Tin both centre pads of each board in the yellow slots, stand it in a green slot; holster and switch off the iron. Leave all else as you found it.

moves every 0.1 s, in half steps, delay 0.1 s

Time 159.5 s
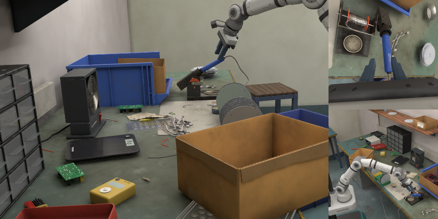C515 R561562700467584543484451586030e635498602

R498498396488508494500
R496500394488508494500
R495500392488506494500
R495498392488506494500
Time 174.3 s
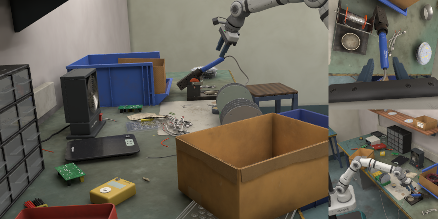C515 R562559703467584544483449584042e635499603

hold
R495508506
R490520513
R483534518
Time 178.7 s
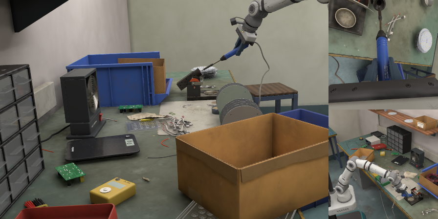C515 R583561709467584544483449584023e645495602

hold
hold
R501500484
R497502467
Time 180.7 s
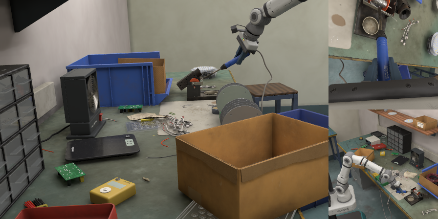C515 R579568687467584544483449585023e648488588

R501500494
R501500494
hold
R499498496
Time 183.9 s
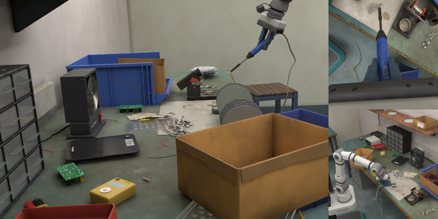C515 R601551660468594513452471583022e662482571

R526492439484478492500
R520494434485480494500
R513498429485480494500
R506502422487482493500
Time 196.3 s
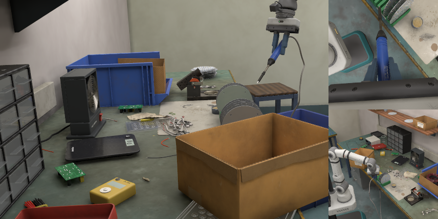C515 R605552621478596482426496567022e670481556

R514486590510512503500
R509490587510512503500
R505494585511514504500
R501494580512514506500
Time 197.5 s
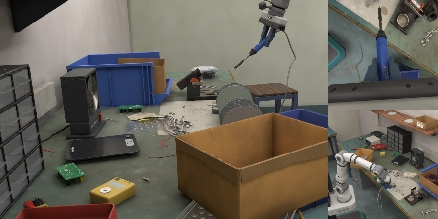C515 R604550673467594513452472583022e659484580

R479510567513518507500
R476510567513516507500
R476510567514516505500
R474512568514518505500
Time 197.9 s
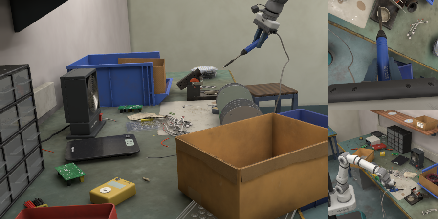C515 R600552687465590525465462586022e656487588

R475512565512518506500
R471514560512516506500
R467516556512514506500
R463520541508510504500
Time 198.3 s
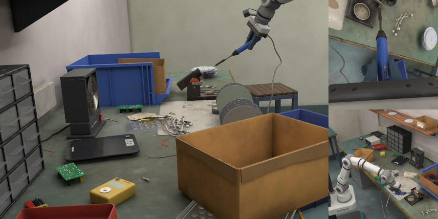C515 R594555702466586538477453586022e651490596

R464522525504506502500
R465522514
R472518506501502502500
R487510503
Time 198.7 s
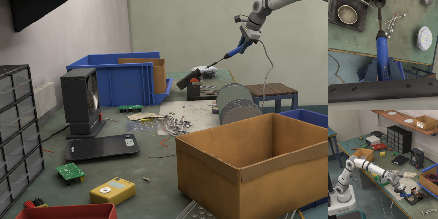C515 R586559708466584543483450585022e646494601

hold
hold
hold
hold
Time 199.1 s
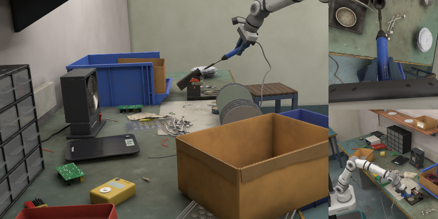C515 R584561709466584543484449585022e645495602

hold
hold
hold
hold
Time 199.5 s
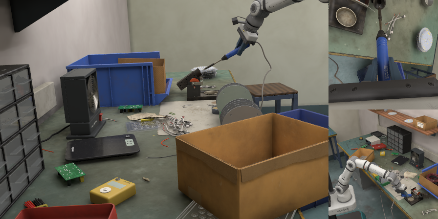C515 R584561709466584543483449585022e646495602

hold
hold
hold
R487506500
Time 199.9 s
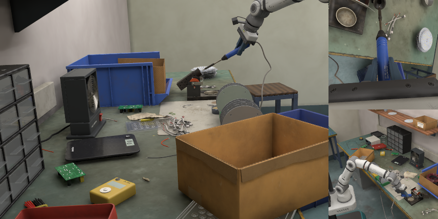C515 R584561709466584543483449585022e646495602

R472512504
R456522506
R448526505
R444528506
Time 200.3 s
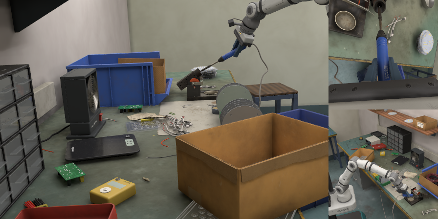C515 R578564709466584543483450585022e641498605

R439528506
R441530508
R444530506
R454524505
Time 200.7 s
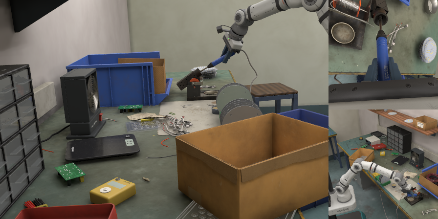C515 R565571711467584543483450585022e633504610

R462518504
R474512502
R481508502
R486506501
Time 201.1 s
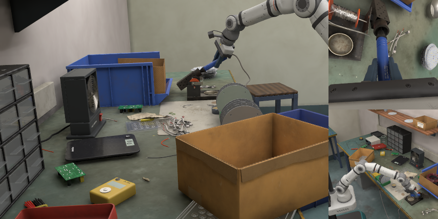C515 R558575712466584543483450585022e630507612

R488504501
R494502499
R497500500500500500518
hold
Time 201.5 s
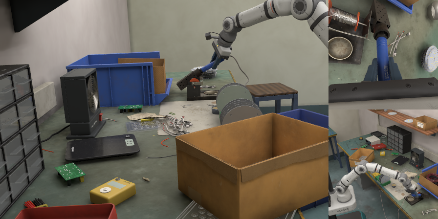C515 R555576712467584543484449585022e628509613

hold
hold
hold
hold
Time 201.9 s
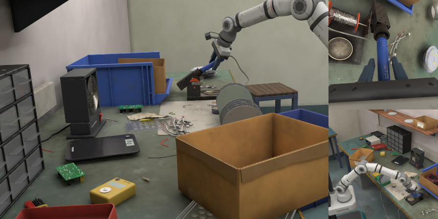C515 R555576712467584543483450585040e628509613

hold
hold
hold
hold
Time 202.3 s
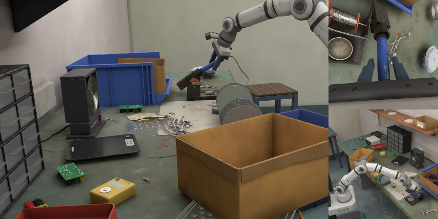C515 R555576712467584543483450585040e628509613

hold
hold
hold
R507486492
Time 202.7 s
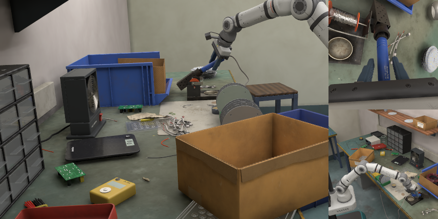C515 R555576712467584543483450585040e628509613

R513472485
R520452474
R523442464500500500479
R523442444497500500500
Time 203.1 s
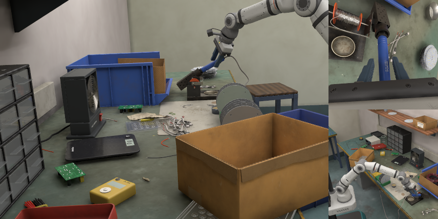C515 R558569708466584543483449585040e632503607

R517452427496502498500
R506470410492506496500
R500488396489508493500
R497498391489508493500
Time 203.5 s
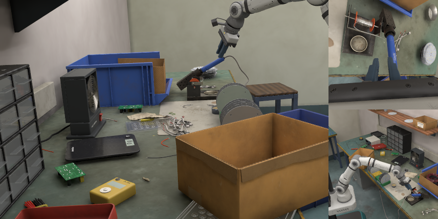C515 R561560691469586541485453587019e637494594

R497500391488506494500
R497500391488506494500
R495500392488508494500
R494500388488508494500
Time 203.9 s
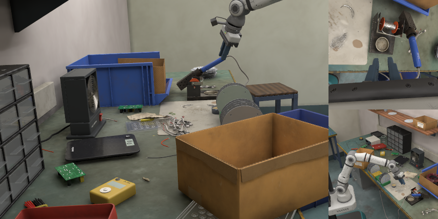C515 R560560671474590536487460591019e640489585

R496500390488506494500
R496498390489506493500
R494498391489508493500
R494500391488508494500
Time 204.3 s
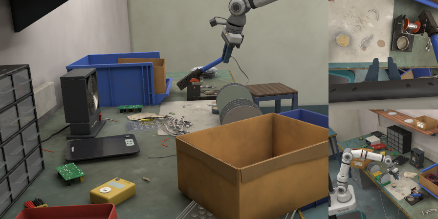C515 R559560644481594530491468594019e645485573

R497500391488506494500
R496500390488506494500
R494498391488508494500
R494500391488508494500
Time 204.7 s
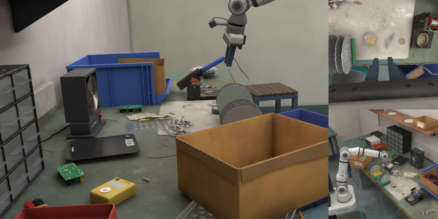C515 R558560620486596523495476597019e648484566

R496500390488508494500
R494498388488506494500
R494498388488506494500
R496500390488508494500
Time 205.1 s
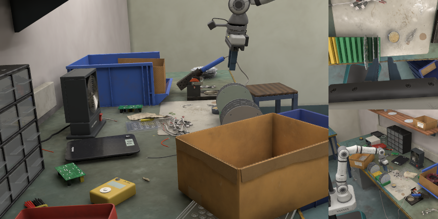C515 R557560599491598517500483599019e649483563

R494500391488508494500
R493502389486506495500
R493508389488506494500
R494514391489506496500
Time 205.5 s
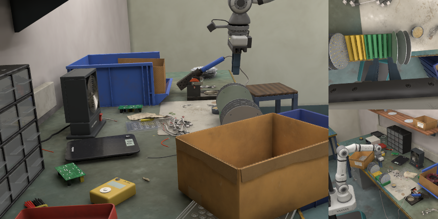C515 R556560573496600508505492600019e648483558

R492520395492506496500
R492522405492504496500
R492524418493502498500
R493522442494502499500
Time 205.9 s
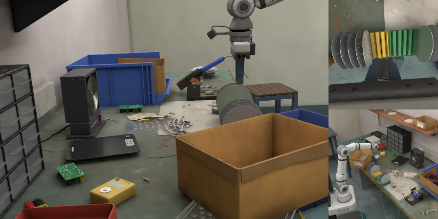C515 R555564553500600504508496600019e645484555

R496514462
R499508483
hold
R500500500
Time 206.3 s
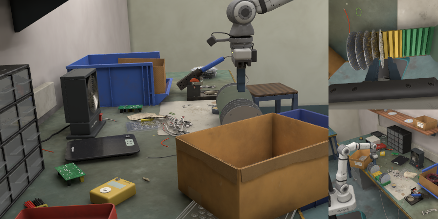C515 R554567544500600502509498600019e643484553

hold
hold
hold
hold
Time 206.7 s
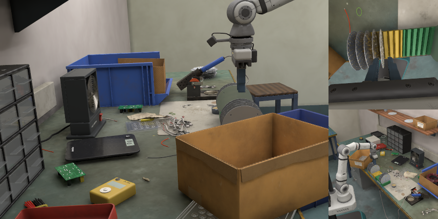C515 R554567544500600501509499600019e643484553

hold
hold
hold
hold
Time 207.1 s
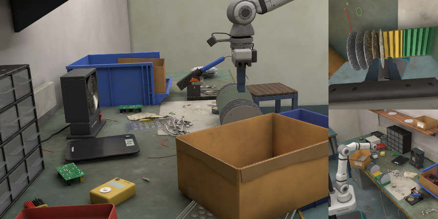C515 R554567544500600501509499600019e643484553

hold
R498510501
R497522500
R497530500
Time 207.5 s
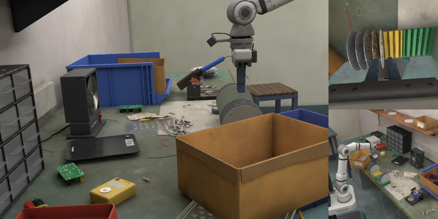C515 R554568544500600501509499600019e643484553

R500530500
R500528500
R500526500
R500522500
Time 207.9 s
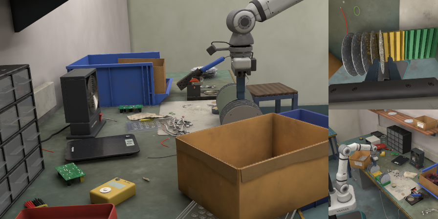C515 R554574544500600501509499600019e640485553

R501518502
R500512500
hold
hold
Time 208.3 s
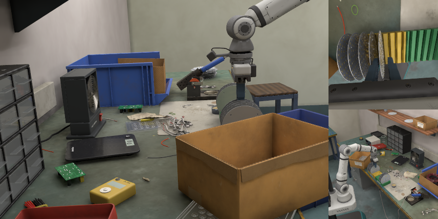C515 R554579544500600501509499600019e639485553

R500498500500500500481
hold
hold
hold
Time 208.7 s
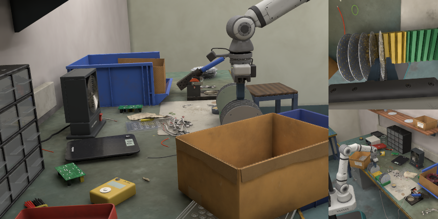C515 R553578544500600501509499600003e639485553

hold
hold
hold
hold
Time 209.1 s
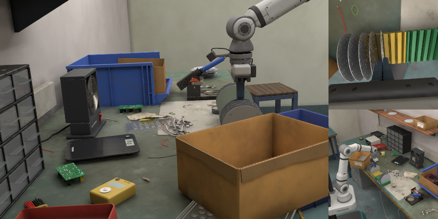C515 R553578544500600502509498600001e639485553

hold
R500484500
R500466500
R501448502
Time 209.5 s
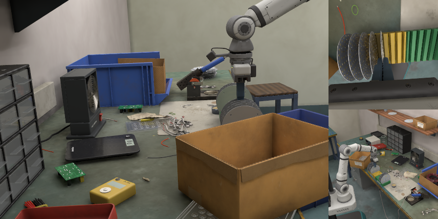C515 R553577544500600502509498600001e639485553

R501444507
R503454533
R506472561
R509488587
